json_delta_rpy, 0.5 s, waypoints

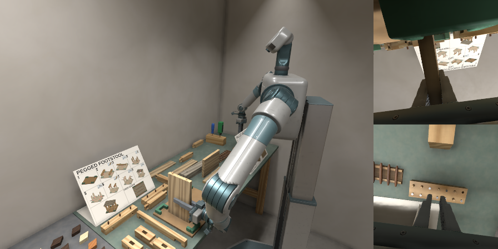R 235 -763 135, 0 1 -100, -35 -94 -1, 20. L 496 259 116, 94 -34 1, 34 94 1, 18. Base. Camera 192 1148 823, 27 -91 -31, -96 -28 1

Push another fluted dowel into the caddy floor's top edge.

{"right": {"position": {"x": -19.5, "y": -68.0, "z": -39.6}, "rotation": {"roll": -0.5, "pitch": 0.0, "yaw": 0.1}}, "left": {"position": {"x": 0.3, "y": -0.6, "z": -0.7}, "rotation": {"roll": -0.2, "pitch": 0.5, "yaw": -0.2}, "grip": 0.00}}
